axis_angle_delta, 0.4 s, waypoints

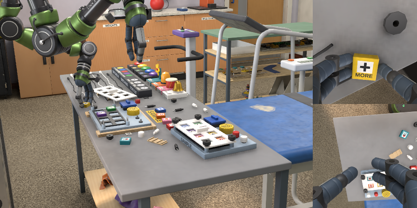R 378 -547 1151, 0 0 -100, -4 100 0, 20, tips 0 -19 145, 12 18 147, -12 18 147. L 303 146 818, 1 2 -100, -60 -80 -2, 35, tips 0 27 145, 12 -25 147, -12 -26 147. Base. Camera 69 -1721 1387, 28 91 -30, 95 -30 -3

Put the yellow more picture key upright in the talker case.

right position: 0.0 0.0 0.0; gripper: 1.9; thumb: 0.0 0.0 0.0; index: 0.0 -0.1 0.0; middle: 0.0 0.0 0.0
left position: 0.0 0.1 0.0; rotation: -0.06 -0.84 -0.53 0.3; gripper: 1.7; thumb: 0.0 -1.0 -0.3; index: 0.0 0.9 -0.2; middle: 0.0 0.8 -0.2
base: 0.0 0.1 0.0
